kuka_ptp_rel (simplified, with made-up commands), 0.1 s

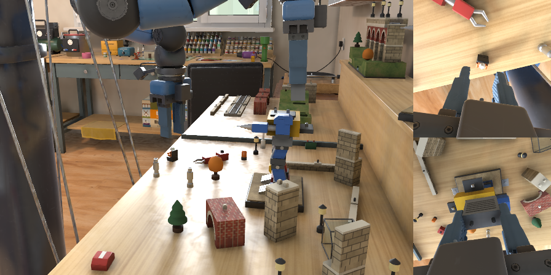R joints -27 15 102 0 -113 27, 474 -16 1041, 5 2 -100, 0 -100 -2, 47. L joints -30 -36 118 0 -82 4, 191 151 877, 0 0 -100, -45 -89 0, 34. Torso joints 832. Base. Camera 461 -747 1138, -19 94 -29, 98 20 0

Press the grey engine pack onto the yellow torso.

R: PTP_REL {A1 -0.24, A2 1.34, A3 -3.17, A4 -0.16, A5 1.00, A6 0.21}
R: GRIP(37.1)
L: PTP_REL {A1 -0.10, A2 -0.03, A3 0.03, A4 -0.01, A5 0.02, A6 0.10}
